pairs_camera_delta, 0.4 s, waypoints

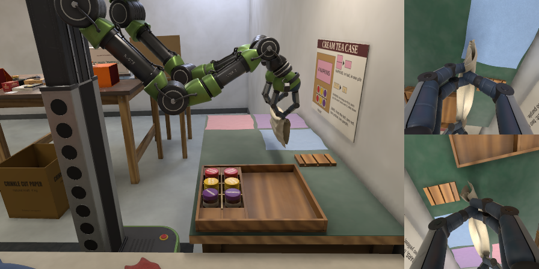R 289 -67 978, 4 94 35, -99 -2 16, 0, tips 0 2 139, 12 5 142, -12 5 142. L 299 -127 1134, 4 93 35, 100 -5 1, 0, tips 0 -5 137, 12 -14 143, -12 -8 140. Base. Camera 487, -5 -93 -35

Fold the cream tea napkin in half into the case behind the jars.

R: position x=+4 y=+0 z=+0 rotation rx=+0.0 ry=+0.1 rz=-0.3 thumb thumb_x=+0 thumb_y=+10 thumb_z=-6 index index_x=+0 index_y=-13 index_z=-8 middle middle_x=+0 middle_y=-14 middle_z=-8 | L: position x=+3 y=+0 z=-1 rotation rx=-0.1 ry=+0.2 rz=-0.2 thumb thumb_x=+0 thumb_y=-6 thumb_z=-3 index index_x=+0 index_y=+14 index_z=-6 middle middle_x=+0 middle_y=+13 middle_z=-8 | base forward=+0 left=+0 turn_left=+0.0
